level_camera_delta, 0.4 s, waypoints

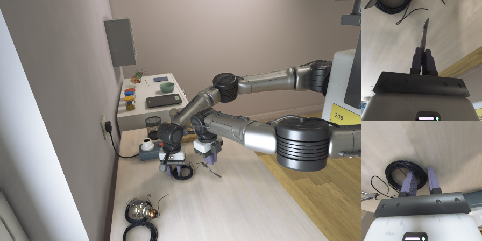R -75 592 753, 0 100 0, -99 0 10, 28. L 67 519 717, 9 99 12, 77 -14 63, 8. Base. Camera 605, -4 44 90, 100 8 0

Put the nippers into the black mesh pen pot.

R496486500500499500500 L500433464490507496492
